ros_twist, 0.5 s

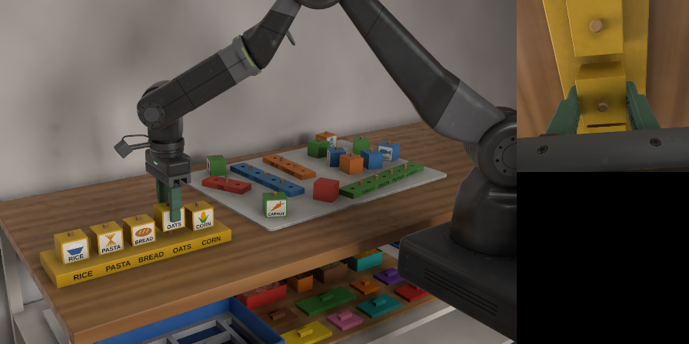R 493 443 74, 0 0 -100, 100 0 0, 43. Base. Camera -518 902 541, 79 -52 -33, -55 -83 1

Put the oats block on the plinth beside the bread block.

twist: {linear: {x: 0.001, y: 0.001, z: -0.027}, angular: {x: 0.00, y: 0.00, z: 0.00}}
gripper: {position: 0.033}
cmd_vel: {linear: {x: 0.000, y: 0.000}, angular: {z: 0.000}}
